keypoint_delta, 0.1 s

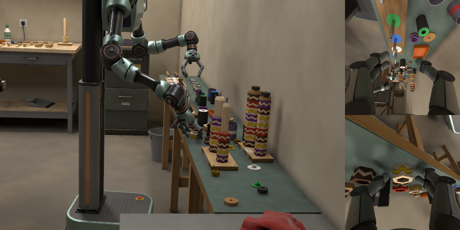R 124 571 1959, 42 82 38, -67 0 74, 55, tips 0 -37 145, 12 36 146, -12 35 147. L 134 399 2579, 4 82 -57, 100 0 8, 55, tips 0 37 145, 12 -35 146, -12 -35 146. Base. Camera 594, 1 24 97, 100 -5 0

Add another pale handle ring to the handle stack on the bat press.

R501499501503500497497500503t500499500i500500500m500501500 L500500500504500500495500500t500500500i500500500m500500500
